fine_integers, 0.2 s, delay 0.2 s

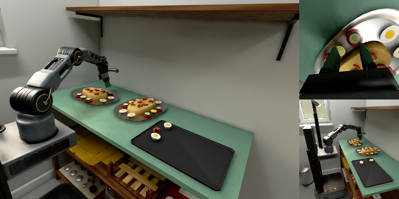R 656 200 87, 20 -15 -97, -59 -81 0, 47. Base. Camera -202 -759 495, 78 50 -38, 57 -82 8
65644,20037,8716,28884,-9455,3691,4695,0,0,0

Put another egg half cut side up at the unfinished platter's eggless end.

61276,9139,9775,27898,-12075,2965,5195,7,0,3
